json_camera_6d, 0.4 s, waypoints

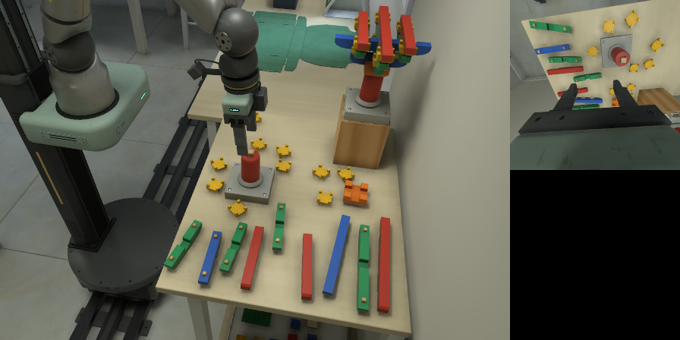R -16 -67 833, 7 72 69, 22 -68 70, 68. Base. Camera 1524, 1 -71 -70
{"arm": {"position": [-0.016, -0.067, 0.833], "rotation": [-0.973, -0.099, 0.207, 0.218, -0.682, 0.699], "gripper": 0.068}, "base": [0.000, 0.000, 0.000]}

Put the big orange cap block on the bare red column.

{"arm": {"position": [0.124, -0.025, 0.908], "rotation": [-0.956, -0.036, 0.291, 0.237, -0.678, 0.696], "gripper": 0.068}, "base": [0.000, 0.000, 0.000]}
